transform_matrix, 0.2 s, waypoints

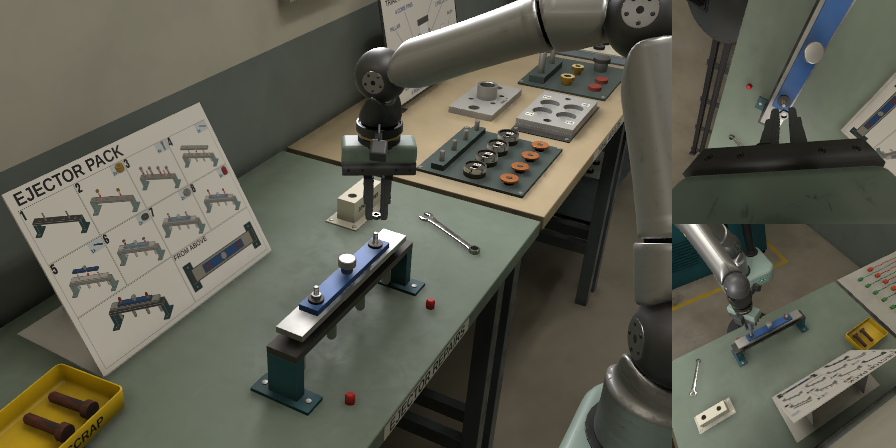R 516 -132 183, -1 0 -100, 84 54 -1, 12. Camera 11 841 795, 44 -74 -50, -86 -52 1
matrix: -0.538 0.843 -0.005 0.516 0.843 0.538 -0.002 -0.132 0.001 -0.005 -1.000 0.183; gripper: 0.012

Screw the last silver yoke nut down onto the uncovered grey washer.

matrix: -0.538 0.843 -0.004 0.516 0.843 0.538 -0.002 -0.132 0.000 -0.004 -1.000 0.180; gripper: 0.000
